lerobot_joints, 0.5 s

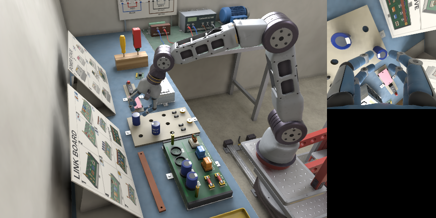R joints 20 16 96 0 45 4, 898 -209 85, 38 -14 -92, 84 -37 40, 33, tips 18 -24 147, 18 24 147, -18 24 147, -18 -24 147. Torso joints 148. Base. Camera 1037 591 715, -23 -75 -62, -96 29 0
{"j1.pos": 19.7, "j2.pos": 15.7, "j3.pos": 95.9, "j4.pos": -0.1, "j5.pos": 44.7, "j6.pos": 3.7, "grip.pos": 26, "thumb_x.pos": 18.3, "thumb_y.pos": -24.4, "thumb_z.pos": 147.0, "index_x.pos": 18.4, "index_y.pos": 24.1, "index_z.pos": 147.0, "middle_x.pos": -18.4, "middle_y.pos": 24.0, "middle_z.pos": 146.8, "ring_x.pos": -18.4, "ring_y.pos": -24.1, "ring_z.pos": 147.0, "t1.pos": 148.2, "forward.pos": 0.0, "left.pos": 0.0, "turn_left.pos": 0.0}

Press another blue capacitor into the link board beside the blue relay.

{"j1.pos": 19.7, "j2.pos": 23.9, "j3.pos": 82.7, "j4.pos": 0.1, "j5.pos": 62.3, "j6.pos": 1.5, "grip.pos": 25, "thumb_x.pos": 18.2, "thumb_y.pos": -24.4, "thumb_z.pos": 147.2, "index_x.pos": 18.4, "index_y.pos": 23.8, "index_z.pos": 146.9, "middle_x.pos": -18.4, "middle_y.pos": 23.8, "middle_z.pos": 146.8, "ring_x.pos": -18.4, "ring_y.pos": -23.8, "ring_z.pos": 146.9, "t1.pos": 148.2, "forward.pos": 0.0, "left.pos": 0.0, "turn_left.pos": 0.0}
